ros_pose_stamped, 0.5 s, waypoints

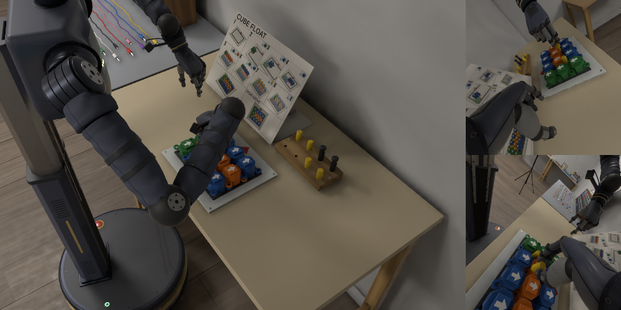R 378 -126 129, 0 0 -100, -30 95 0, 11, tips 15 34 124, 24 60 125, 6 60 125, -10 43 56, -22 42 51. L 385 138 128, 0 0 -100, -50 86 0, 41, tips 15 -8 125, 15 -85 125, 6 -43 74, -10 -40 66, -21 -39 60. Camera 187 -1048 1089, 19 65 -74, 96 -28 0
right_pose: {position: {x: 0.3782, y: -0.1255, z: 0.1286}, orientation: {x: 0.154, y: -0.988, z: 0.000, w: 0.002}}
right_gripper: {position: 0.0112}
right_thumb: {thumb_x: 0.0153, thumb_y: 0.0337, thumb_z: 0.1237}
right_index: {index_x: 0.0242, index_y: 0.0598, index_z: 0.1246}
right_middle: {middle_x: 0.0059, middle_y: 0.0601, middle_z: 0.1250}
right_ring: {ring_x: -0.0102, ring_y: 0.0427, ring_z: 0.0561}
right_little: {little_x: -0.0219, little_y: 0.0419, little_z: 0.0510}
left_pose: {position: {x: 0.3851, y: 0.1385, z: 0.1283}, orientation: {x: -0.260, y: 0.966, z: 0.000, w: 0.001}}
left_gripper: {position: 0.0414}
left_thumb: {thumb_x: 0.0154, thumb_y: -0.0077, thumb_z: 0.1246}
left_index: {index_x: 0.0151, index_y: -0.0851, index_z: 0.1254}
left_middle: {middle_x: 0.0061, middle_y: -0.0432, middle_z: 0.0738}
left_ring: {ring_x: -0.0098, ring_y: -0.0402, ring_z: 0.0659}
left_little: {little_x: -0.0214, little_y: -0.0391, little_z: 0.0596}

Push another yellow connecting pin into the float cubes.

right_pose: {position: {x: 0.3776, y: -0.1259, z: 0.1165}, orientation: {x: 0.154, y: -0.988, z: -0.003, w: -0.014}}
right_gripper: {position: 0.0000}
right_thumb: {thumb_x: 0.0153, thumb_y: 0.0426, thumb_z: 0.1209}
right_index: {index_x: 0.0224, index_y: 0.0559, index_z: 0.1234}
right_middle: {middle_x: 0.0059, middle_y: 0.0540, middle_z: 0.1230}
right_ring: {ring_x: -0.0103, ring_y: 0.0430, ring_z: 0.0560}
right_little: {little_x: -0.0215, little_y: 0.0419, little_z: 0.0509}
left_thumb: {thumb_x: 0.0154, thumb_y: -0.0082, thumb_z: 0.1246}
left_index: {index_x: 0.0152, index_y: -0.0848, index_z: 0.1254}
left_middle: {middle_x: 0.0061, middle_y: -0.0432, middle_z: 0.0739}
left_ring: {ring_x: -0.0099, ring_y: -0.0402, ring_z: 0.0653}
left_little: {little_x: -0.0212, little_y: -0.0391, little_z: 0.0596}
